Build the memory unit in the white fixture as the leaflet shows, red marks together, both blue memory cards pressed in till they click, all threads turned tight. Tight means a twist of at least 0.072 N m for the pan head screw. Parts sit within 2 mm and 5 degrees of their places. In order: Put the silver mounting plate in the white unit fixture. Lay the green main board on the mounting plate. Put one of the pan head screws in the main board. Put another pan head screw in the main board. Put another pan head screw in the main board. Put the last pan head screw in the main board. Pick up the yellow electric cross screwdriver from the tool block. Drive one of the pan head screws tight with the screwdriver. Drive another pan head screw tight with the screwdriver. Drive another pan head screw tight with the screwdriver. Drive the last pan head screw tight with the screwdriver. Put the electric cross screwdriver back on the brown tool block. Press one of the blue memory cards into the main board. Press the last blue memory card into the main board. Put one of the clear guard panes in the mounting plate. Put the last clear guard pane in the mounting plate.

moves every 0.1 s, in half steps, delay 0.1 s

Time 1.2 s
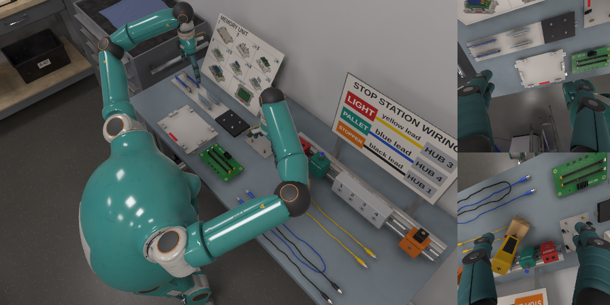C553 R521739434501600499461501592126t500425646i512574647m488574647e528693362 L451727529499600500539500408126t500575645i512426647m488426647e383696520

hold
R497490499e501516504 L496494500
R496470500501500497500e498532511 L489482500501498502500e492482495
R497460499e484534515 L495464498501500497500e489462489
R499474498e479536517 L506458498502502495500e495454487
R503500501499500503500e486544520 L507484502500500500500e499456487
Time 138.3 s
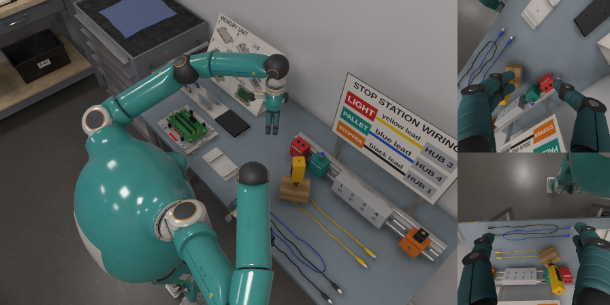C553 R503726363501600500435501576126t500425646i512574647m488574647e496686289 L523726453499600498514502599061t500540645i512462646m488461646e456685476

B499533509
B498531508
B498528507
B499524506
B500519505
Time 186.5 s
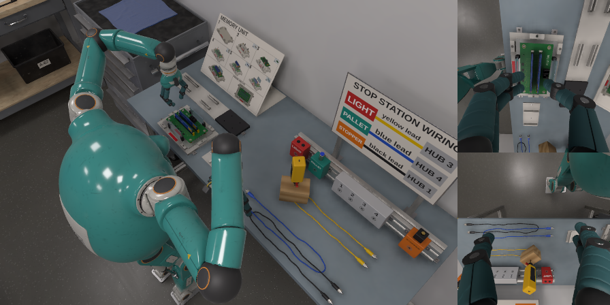C553 R489726382501600500432501574126t500425646i512574647m488574647e485685310 L433756515500600501578500563030t500524645i512477647m488477646e364702543

hold
hold
hold
hold
hold
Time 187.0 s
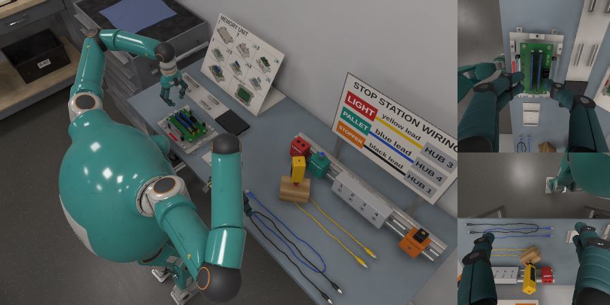C553 R489726382501600500432501574126t500425646i512574647m488574647e485685310 L433756515500600501578500563030t500524645i512477647m488477646e364702543

done
